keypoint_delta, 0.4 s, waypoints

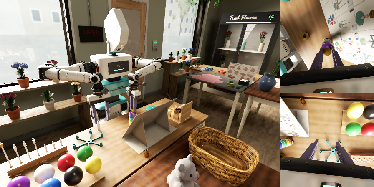R -218 515 800, 9 99 -12, -81 0 -59, 68. L -35 553 1013, 0 100 0, 52 0 -85, 30. Base. Camera 733, 1 38 92, 100 -3 0

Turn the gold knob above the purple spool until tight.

R501500500 L500503500479500500522500500 B500500500
